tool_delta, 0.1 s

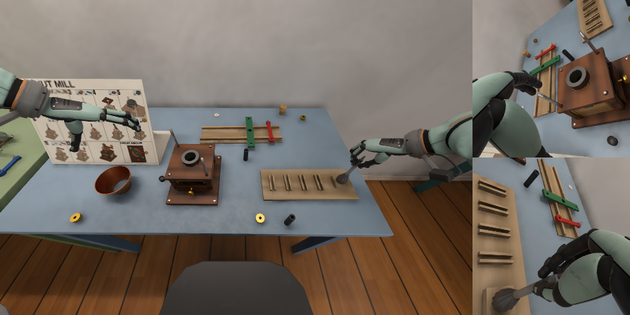R 360 380 262, 1 100 0, -72 1 70, 3, tips 14 33 104, 18 50 105, 3 49 103. L -299 273 256, 0 100 0, -86 0 -51, 81, tips 13 27 93, 17 -105 94, 3 -106 95. Base. Head 0 43. Camera 515, 0 80 60, 100 0 0

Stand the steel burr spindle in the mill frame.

R500500500500500500497t499509497i499496499m501496498 L500500500500500500500t500500500m500500500 B500500500
